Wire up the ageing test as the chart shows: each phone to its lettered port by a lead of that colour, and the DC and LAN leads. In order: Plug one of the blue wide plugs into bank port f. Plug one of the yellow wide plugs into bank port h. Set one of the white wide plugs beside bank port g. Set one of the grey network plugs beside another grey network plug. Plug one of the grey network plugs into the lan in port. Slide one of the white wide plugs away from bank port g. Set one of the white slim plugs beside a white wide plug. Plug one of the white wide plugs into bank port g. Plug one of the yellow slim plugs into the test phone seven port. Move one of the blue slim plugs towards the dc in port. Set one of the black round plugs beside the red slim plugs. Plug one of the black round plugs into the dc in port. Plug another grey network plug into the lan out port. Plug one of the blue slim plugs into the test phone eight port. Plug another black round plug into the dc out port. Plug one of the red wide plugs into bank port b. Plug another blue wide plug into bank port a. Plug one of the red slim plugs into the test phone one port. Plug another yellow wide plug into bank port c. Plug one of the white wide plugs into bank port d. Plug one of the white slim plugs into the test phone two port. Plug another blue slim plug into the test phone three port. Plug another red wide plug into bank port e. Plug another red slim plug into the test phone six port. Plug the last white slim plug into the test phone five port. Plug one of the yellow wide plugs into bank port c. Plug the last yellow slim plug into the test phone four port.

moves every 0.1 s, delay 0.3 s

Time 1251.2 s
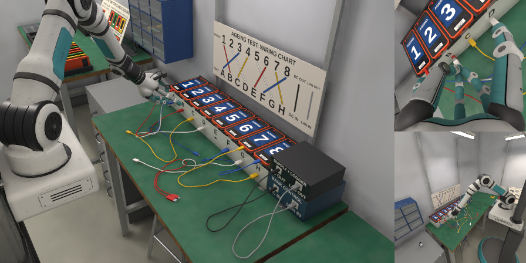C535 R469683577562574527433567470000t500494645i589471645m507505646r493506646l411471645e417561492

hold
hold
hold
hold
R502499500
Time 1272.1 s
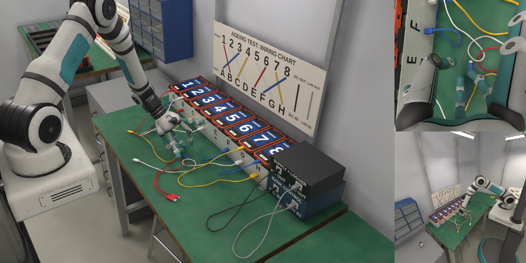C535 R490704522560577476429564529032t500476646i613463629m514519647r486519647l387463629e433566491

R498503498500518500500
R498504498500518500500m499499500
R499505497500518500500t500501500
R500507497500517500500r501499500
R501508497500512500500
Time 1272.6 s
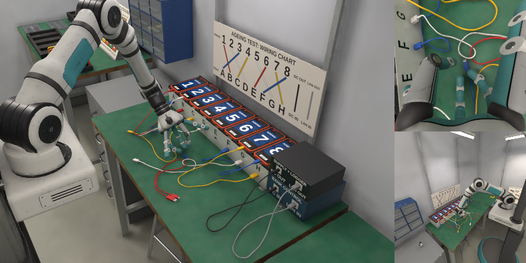C535 R488705521548576457443564551032t500476646i613463629m514519647r486519647l387463629e434572495

R501507496500506500500t500501500m498498500
R501504497m499499499
R500503498t500504498i498501502m497496498r502497498l502501502
R500502499t500507497i495502505m496494497r504495497l505502505
R499502500t500504498i493502506m497497498r503497498l506502506
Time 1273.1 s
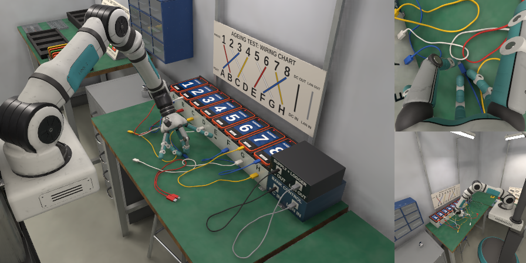C535 R488709519538576447456565562029t500477646i613463629m513518647r487518647l387463629e438580497

R499502500t500503499i493502506m497497499r502497499l506502505
R499501500t500500501i494502505m499500500r500499500l507502505
R499501500t500498503i506498494m500503503r499502503l495498495
R500502501t500501503m499501503r501500503
R499502501m498501502
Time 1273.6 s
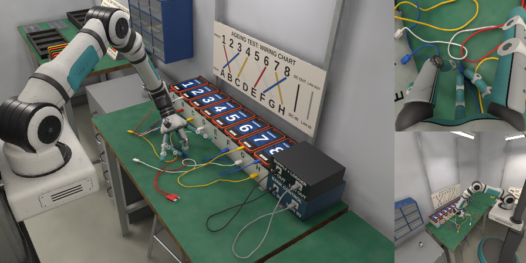C535 R488711520538576448455565562017t500483644i606465635m510511644r490513644l394466635e438581497

R499503500t500505500m496499501r501500502
R499503499t500506500m495499501r502499502
R499503499t500506500r502500502l499500499
Rt500506500m498504501r503500502
Rt500506499r504499501
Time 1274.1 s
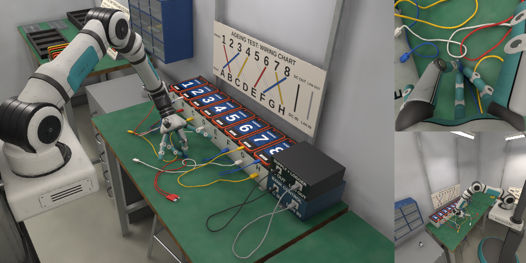C535 R487711521538576448455564562010t500485647i612463629m510507646r491508645l388463630e438582498

Rt500506500r501503501
Rt500505500
Rt500506500
R500499498t500507499m498503501r502501500
R500496498t500506496i499501502m496500499r504498499l502501502
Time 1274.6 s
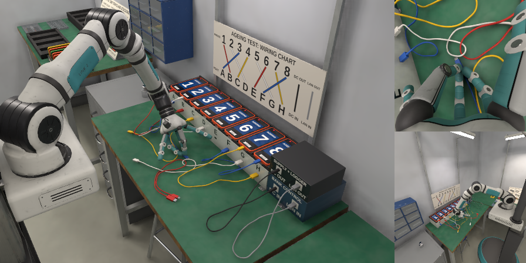C535 R487712521538576448455564562001t500493648i613463629m509506645r493505646l387463629e438582498

R500492498t500507494i497501503m495498498r505496497l504501503
R500489497t500506495i494502505m495496498r505494497l505502504
R500487497t500507495i494502505m495496497r506494496l505502504
R500488498t500508495i494502505m494495497r506494496l505502504
Ri494502505r506494495l505502504
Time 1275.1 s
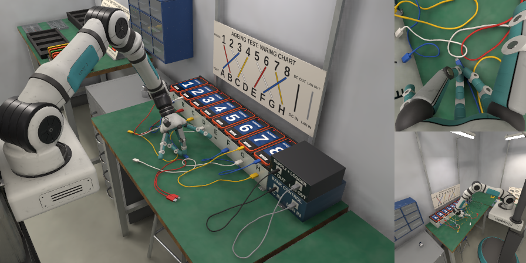C535 R487710521538576448455565562000t500497647i611464631m508508646r493507647l390464631e438581498

R500497499i494502505l506502504
Ri494502504l506502504
Rt500506497i494502504m496498498r505496498l506502504
Rt500504498m497499498r504497498l503501502
Rt500504498m497500499r504498498
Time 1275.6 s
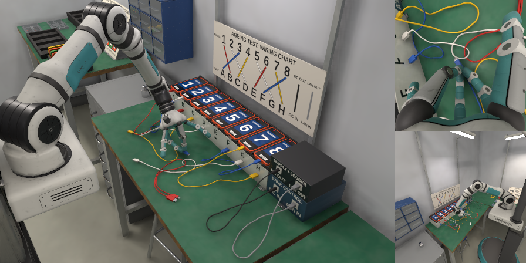C535 R487706521538576448455565562000t500497647i602467638m507507646r493507647l398467637e437578496

Ri501500499
Ri503499498m497499499l499499500
Rl498499499
Ri503499498l498499499
Rr503497498
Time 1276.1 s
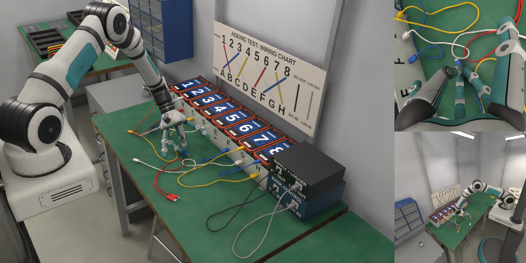C535 R488706521538576448455565562000t500496647i598468641m508507647r494507647l402468639e437578496

R499496499501499500500
R499492501501497500500
R498485503500494500500t500504497l499500500
R498480504500492500500
R496478506500489500500
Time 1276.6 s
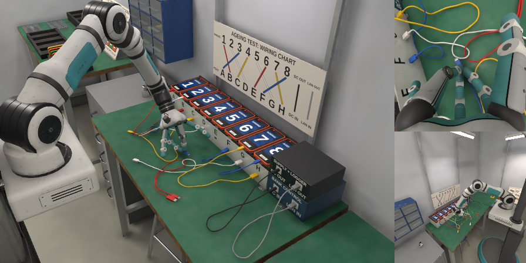C535 R487705521538577449455564562000t500496647i601467639m508507647r494507647l399467639e437577496

R495478509500485500500t500504498r503498498
R494478514500480500500
R493478517500476500500
R492479519500473500500
R492480521500472499500
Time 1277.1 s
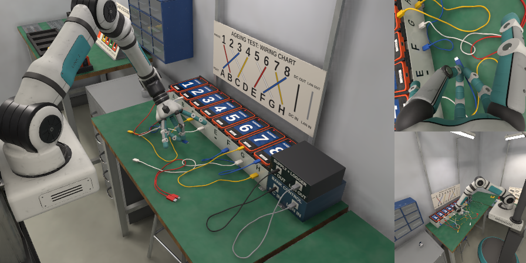C535 R486695525548577458442564551000t500496647i601467638m508507647r493507647l398467638e432568493

R492484523500471499500t500507496m495496497r505495497
R493487525500471499500t500509495i495501503m494495496r506494496l503501502
R494489526500472499500i494502504l505501503
R495491527501472499500i493502504r506493495l505501503
R496494528501473500500i494502503l505501503
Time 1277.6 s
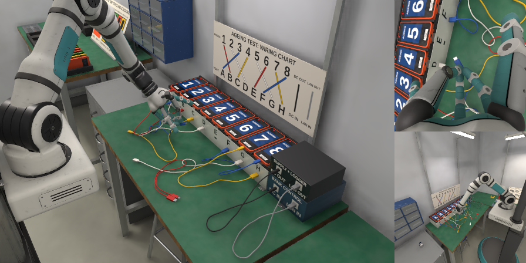C535 R482685538564576487425565515000t500496647i601467639m507507646r493507647l398467638e424557488

R497496528500475500500i495502502l505502503
R500499527500477499500i496502502
R503502525501480499500
R506504519501484500500i498500501l502501501
R509505514501489500500
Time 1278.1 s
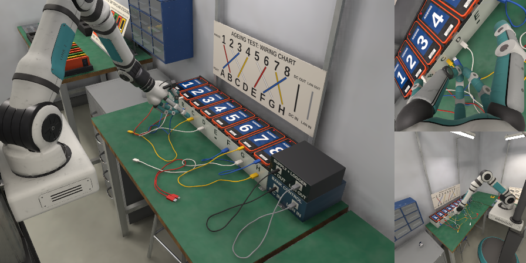C535 R480682555563575519428566477000t500497647i592470644m507507646r493507647l406469643e422553484

R508504509501493499500l502500501
R506502505501496499500l502500501
hold
R501499500
R500499499501500500500
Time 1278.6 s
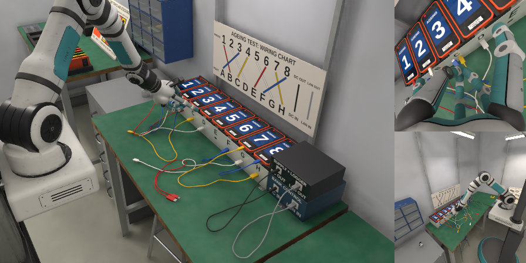C535 R484685564558575533436567462000t500497647i590471645m507507646r494507647l408470644e426556486

hold
hold
hold
R500499499501501501500
R501499500503503502500
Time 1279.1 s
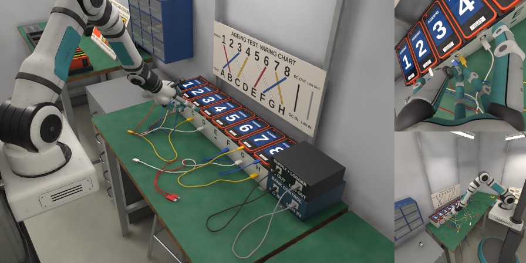C535 R484685565558574534436567462000t500497647i590471645m507507646r494507647l409470645e427557486

R504500501505507503500
R505501502506509504500
R505502503507510505500
R505502503507509505500
R504501502505507504500
R503500500503505502500
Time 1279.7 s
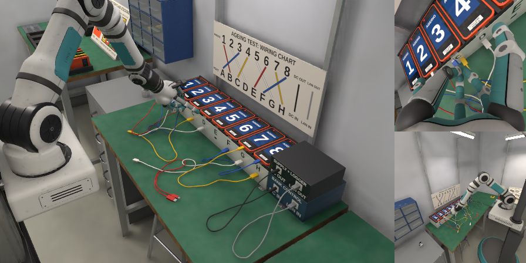C535 R486686566557575534430566472000t500497647i590471645m507507646r494507647l409470645e428558487

R501499499
hold
hold
hold
hold
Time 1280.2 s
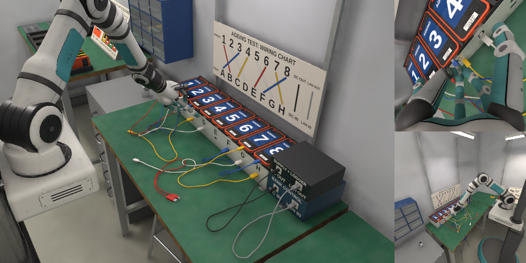C535 R488687567557575533424564486000t500497647i590471645m507507646r494507647l409470645e429559488

R500500499
R501502500
R501502500
R501502500
R501501500
R501501499
R500501499
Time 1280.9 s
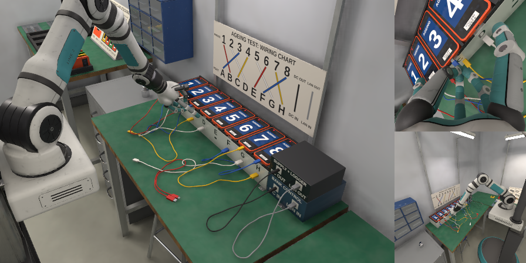C535 R488688568557575533424564486000t500497647i590471645m507507646r494507647l409470645e429560488

R499501500
R499500500
R500500500
R501500500
R500501500
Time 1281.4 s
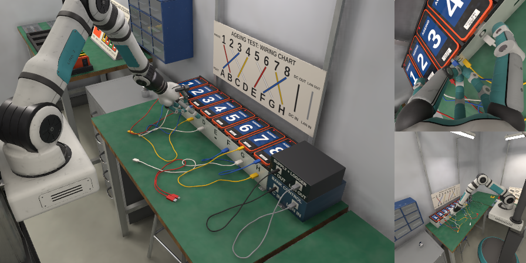C535 R488689568557575533424564486000t500497647i590471645m507507646r494507647l409470645e429561489

R500500500
hold
hold
hold
hold
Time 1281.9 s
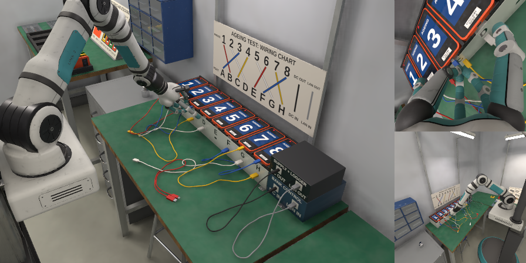C535 R489690569557575533424564486000t500497647i590471645m507507646r494507647l409470645e430562490

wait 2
Rt500506497i497501501m496498498r505496497l502501501
R501498499501500499500t500504498i503499499m497499499r504497498l498500499
Rt500503498i507498497r503497498l494498496
R501497499501499499500i509497495l492497495
R500497499501498498500i508498496l492497495
R500497498501499497500i506498497
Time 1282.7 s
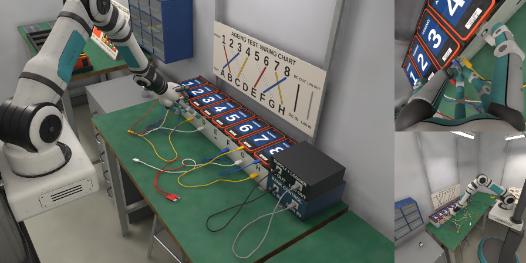C535 R489689569557575534425564486000t500497647i591470644m507508647r494508647l409471645e430562490

R500497498501499496500i503499498l496499498
R500497499501498496500i503499498
R501497499501498495500i504499497l499500499
R501497498501497495500t500504498i502500498r504496497
R501497498501497494500i502500498
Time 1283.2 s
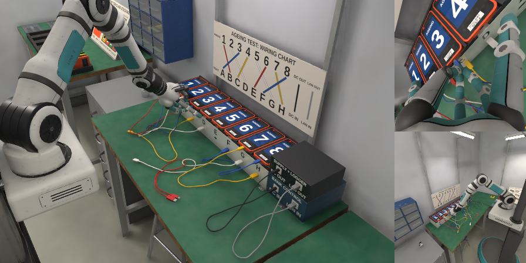C535 R489689569560571536428568485000t500496647i600467639m507508647r493508647l399467639e429562489

R501497498502497494500i499500500
R500498499502497493500i499500501r504495497
R500499499503497492500
hold
R501499499
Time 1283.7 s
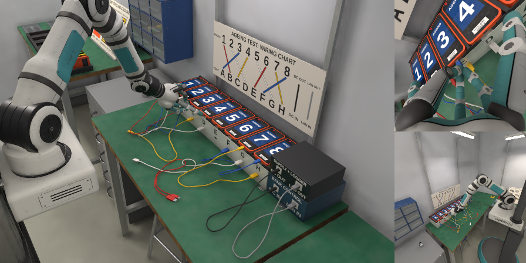C535 R489687569565565541436575483001t500497647i603467637m508508647r494509648l399467638e429562490

hold
R501498499500500499500
Ri500500499
hold
Ri500500499
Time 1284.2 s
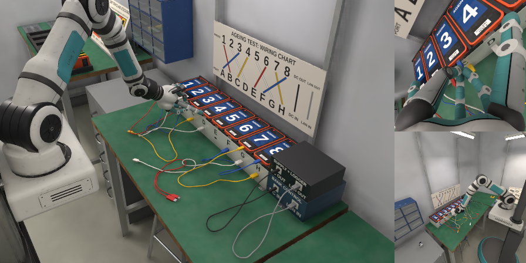C535 R489687569567560544441579483001t500497647i602467638m508508647r494509648l399467638e428563491

Ri501500500
Ri500500501
hold
R501499500500500499500
R501499500500499498500i500500499
R501498500
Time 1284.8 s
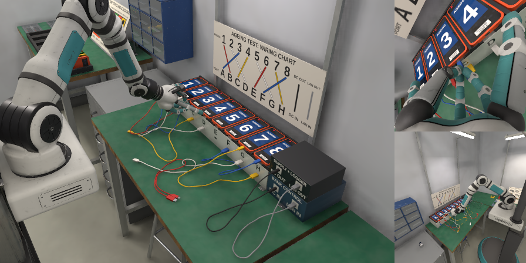C535 R489687569567560544441579482001t500497647i603467638m508508647r494509648l399467638e428563491

R501498499501499498500t500506497i500500499m495496497r505493496
R501498499501499497500i499500501l501500501
Ri498501502l502501501
R501498500500500498500i497501502l502501502
R501498500500499498500
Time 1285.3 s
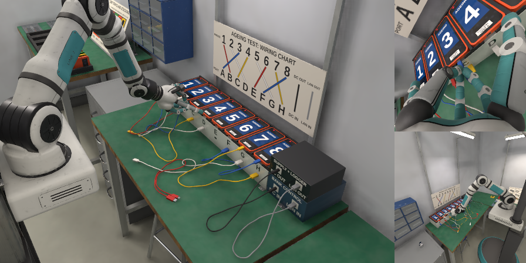C535 R489687569568558545443580482000t500497647i601467638m508508647r493508648l399467638e428563491

R502498500500499497500l501500501
R502499499500498495500
R501499499500497494500
R502499500501498495500l501500500
hold
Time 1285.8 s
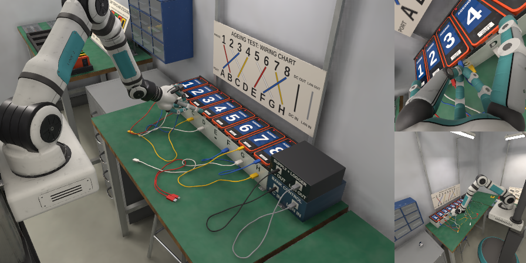C535 R489687569569556546447582480000t500497647i598468640m508508647r493508648l401468640e428564492

R503499501
R503499501500500500500
R504499501
hold
hold
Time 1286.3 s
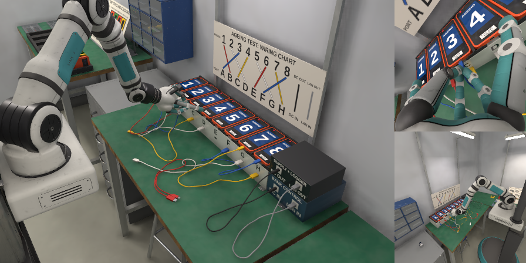C535 R489686569571551548453586479000t500497647i598468640m507508647r493508648l402468640e428565492

hold
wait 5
R504500501
hold
R504500501
R505500501
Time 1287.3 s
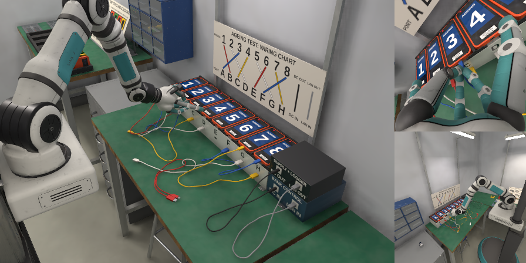C535 R489686569571552548452585479000t500497647i598468640m507508647r493508648l402468640e428565492

hold
R505500500
R504501500
hold
hold
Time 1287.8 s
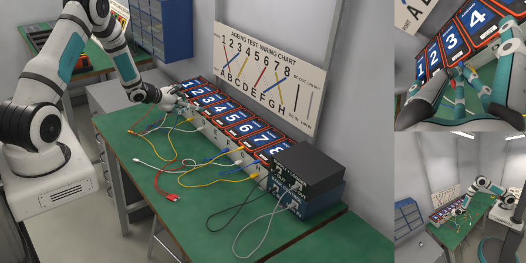C535 R489687570571552548452585479000t500497647i598468640m507508647r493508648l402468640e428565493

R504499500
hold
Rt500503498i499500501m497498498r504496497
Ri501500500l499500499
Ri502499499l498499499
R503499500t500504498l497499499
Ri502499499l498499499
Rl499500499
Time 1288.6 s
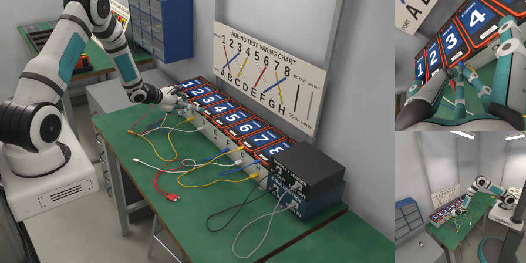C535 R490687570571552548452585479000t500497647i599468640m508508647r493508648l401468640e428566493

Ri501500499
hold
R504499500
hold
R505499501
hold
R506499501
hold
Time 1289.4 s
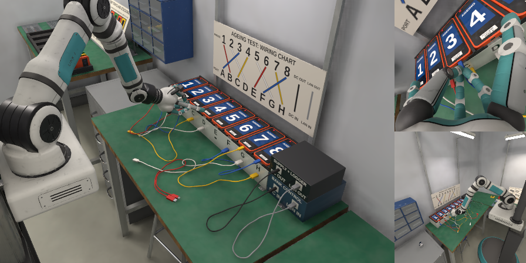C535 R490687570571552548452585479001t500497647i601467638m508508647r493508648l399467638e428566493

hold
hold
hold
R503499501502500494500
R501499500502500490500
R499500498502501487500
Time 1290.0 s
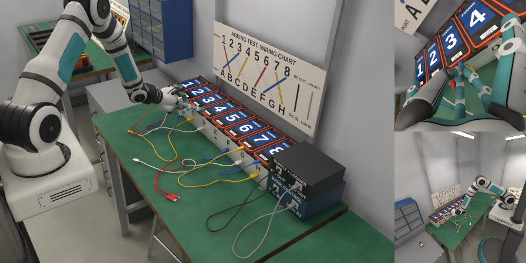C535 R490687570571552548452585478001t500497647i601467638m508509647r493509648l399467638e429566493

R498499497502501487500t500503498
R498499497501500492500t500500499i503499498m497498499r503496498l497499498
R498498497500500498500t500498500i508497494r502497499l493498495
R498497497499500501500t500491501i509497493m499501500r500501499l489496492
R498498498498500502500t500496500i508497493m498499500r502499499
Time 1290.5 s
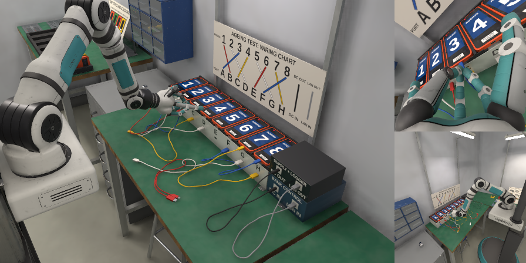C535 R489687569578539549467592481000t500497647i601467638m507508647r494508647l399467638e427571496

R499498499498500503500t500495500m500502500r500502499
R499497498498500504500t500499500m499500500r501501500
R498494496496500506500t500496500m501503500r499503500l499500499
R496490495494501510500t500499500m500501500r500501500
R494485489492502514500t500496499m501503499r498503499
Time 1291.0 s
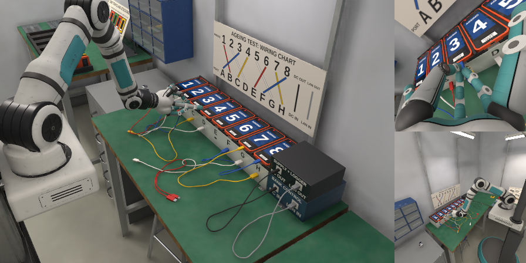C535 R489686569578540548466592479004t500491647i611464630m507508647r493508647l388463630e426569496

R493482481490503517500t500493500m503505500r497505500
R494482469492505516500t500491500m505507500r495508500
R494485460494508513500t500499500m501501500r500501500
R490491454497513511500t500499500m501502500r499502500
R484496454499518511500t500498500m501502500r499502500
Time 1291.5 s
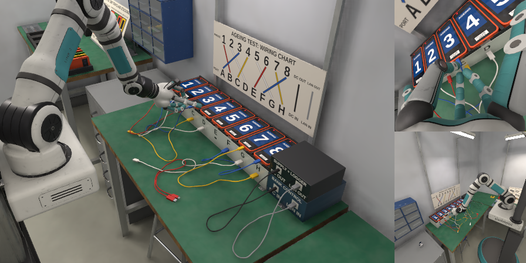C535 R486682564569561540448579469013t500485646i612463629m508511646r491511646l387463629e425557487

R478502455500521511500m502503500
R475507457501523510500
R474511459501524508500r499501500
R475514461500524506500t500501500
R475517462498523504500
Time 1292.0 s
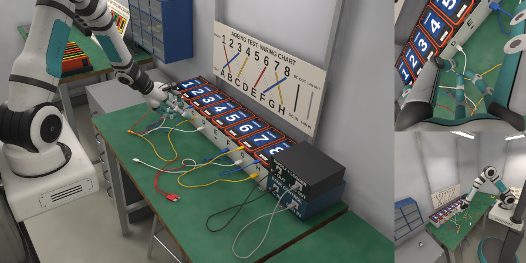C535 R479678541561577521425564483024t500480647i612463629m511516647r489516646l387463629e422545475

R475520463497522502500
R474523463496522500500
R474525464495521498500
R475526466494519497500
R478526469495517496500m499499500r501499500
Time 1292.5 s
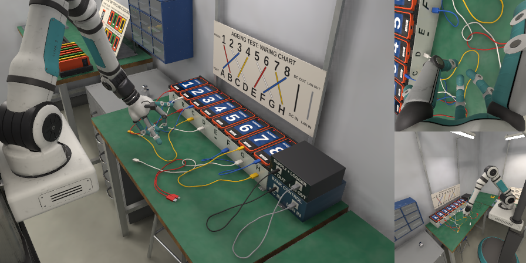C535 R466686522557582499419556514025t500480647i612463629m512517647r488517646l387463629e417545476

R484520477496513496500
R489512485497508497500
R495505492499504499500
hold
hold
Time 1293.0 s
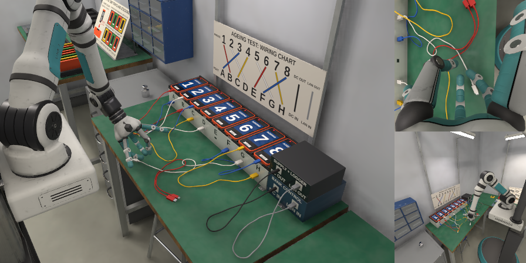C535 R453700503556577471432563537024t500480647i612463629m512516647r488516647l387463629e413555488

hold
B500499500
B500491500
B500478500
B499463499
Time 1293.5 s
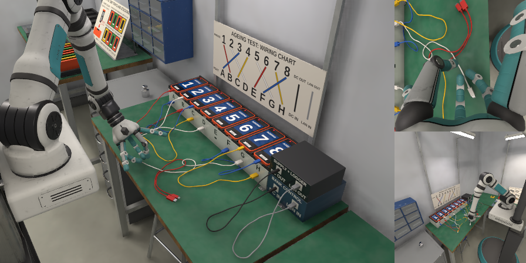C535 R452701502556577468434564539024t500480647i612463629m512516647r489516646l387463629e412557490

R501499496 B499451499
B499445499
B499444499
B499449499
B500458500
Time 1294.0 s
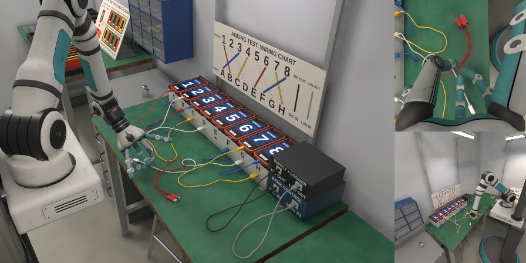C535 R459701489556577468434564539024t500480647i612463629m511516647r489516646l387463629e420556477

B500472500
B500488500
hold
hold
R500504495500502500500 B500499500
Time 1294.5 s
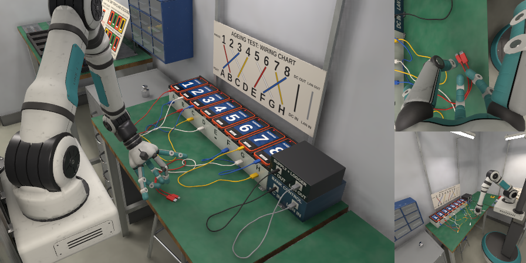C535 R472701467556577468434564539024t500480647i612463629m511516647r489516646l387463629e432557456

R502509489500504500500
R503513487500505500500t500501500m500499500r500499500
R502514490500505500500
R501512493
R501508496m500501500r500501500
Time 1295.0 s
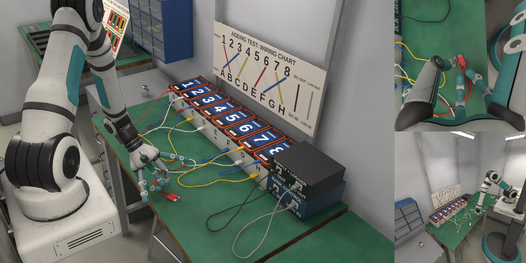C535 R473704466555576466435564541024t500480647i612463629m511516647r489516646l387463629e434558457

R502505498
R503503499t500498500m501501500r499502500
R504502500
R504500500m501501500r497504502
R505500498r496505503
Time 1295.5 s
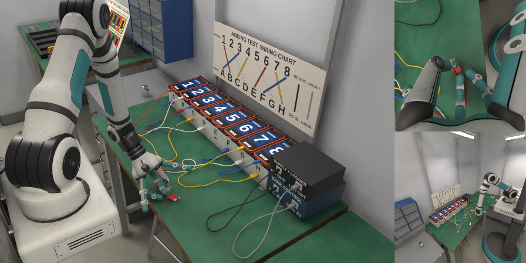C535 R473709463553576464437565543022t500481647i612463629m511516647r489515646l387463629e436563460

R507500495m499500500r496504503
R506500494t500501500r496503503
R505501494t500502500m499499500r497502503
R503502496r498502502
R502503498t500505498i498501502m497496498r501500500l503501502
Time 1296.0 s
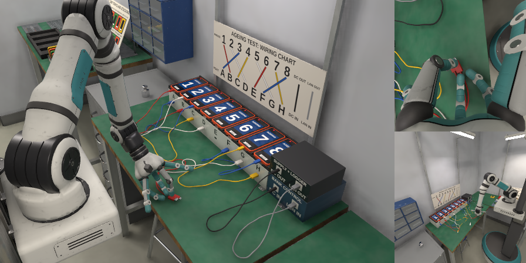C535 R476710463553577464437564543023t500479647i612463629m512517647r491514645l387463629e438563460

R500503499t500507496i495502505m496494497r502499499l506502505
R499503499t500505498i494502505m497496498r501500500l506502505
R499502499t500503499i494502505m498497499r501500501l506502505
R499502499t500500501i494502505m499500500r499503502l506502505
R498502499t500502499i494502505m499499499r500502501l506502504
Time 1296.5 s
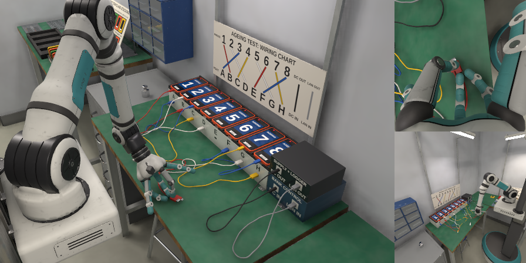C535 R477711462553577464437564543014t500485645i611464631m509513645r491510643l390464631e439564460

R498503499t500501500i494502504m499500500r499503502l506502504
Rt500502499i494502504m499499500r500502502l506502504
R499502499i494502504r500503502l507502504
R499502499t500499500i493502504m500501501r499504503l507502504
Rt500501499i495502503m499501500r500504502l507502504
